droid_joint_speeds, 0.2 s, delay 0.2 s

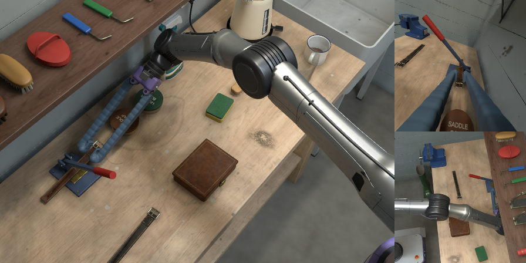R joints 12 81 49 60 73 39, 980 146 58, 9 83 -56, 98 2 20, 21. Torso joints 348. Camera 225 659 1478, 32 -46 -83, -77 -63 5

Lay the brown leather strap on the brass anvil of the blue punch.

[0.00, 0.00, 0.00, 0.00, 0.00, 0.00, 0.76, 0.000]
